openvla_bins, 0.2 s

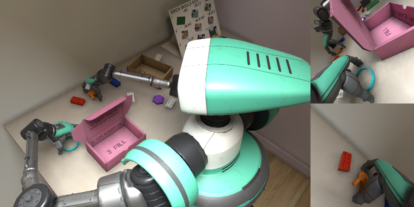R -309 -44 1300, -6 67 74, -79 -48 38, 79, tips 13 -1 124, 24 93 125, 6 93 125, -10 41 66, -22 39 60. L -358 165 1101, -3 67 74, -56 60 -57, 96, tips 15 9 124, 23 -101 125, 7 -102 125, -10 -40 66, -21 -39 60. Base. Camera 945, 5 -69 -73

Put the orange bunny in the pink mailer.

128 128 128 128 128 128 179 128 134 128 128 125 129 128 125 127 128 128 126 128 128 126 128 128 128 128 128 128 212 129 121 128 128 132 128 129 130 127 128 128 126 128 128 126 128 128 128
